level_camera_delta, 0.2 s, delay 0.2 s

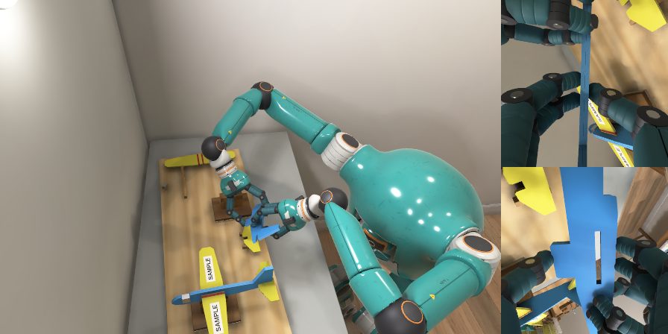R 15 869 689, 50 72 -48, 86 -47 18, 59, tips 0 -39 146, 12 37 147, -12 37 147. L 30 835 628, -76 63 16, 50 73 -46, 3, tips 0 10 144, 12 -10 146, -12 -9 145. Base. Camera 1022, 0 70 72, 100 -1 0

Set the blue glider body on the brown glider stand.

R493490509501501501518t500491500i500509500m500509500 L498498500502497500497t500492496i500506497m500506498 B500500500
